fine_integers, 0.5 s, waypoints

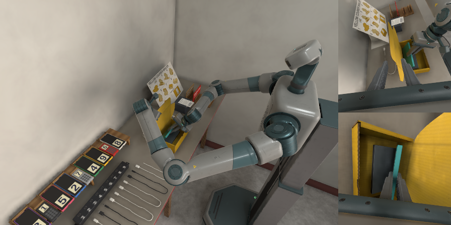R 655 -8 80, 61 -3 -79, 79 -5 61, 11. L 706 123 309, 12 -68 -73, -98 4 -20, 40. Base. Camera 253 928 1096, 31 -70 -64, -91 -42 2
65488,-781,7962,18904,17764,6146,1079,70593,12304,30863,17248,-19546,8893,4004,0,0,0

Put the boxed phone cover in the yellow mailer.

65511,-1050,7896,18921,17789,6145,0,70584,12311,30862,17255,-19556,8880,4004,-14,0,0
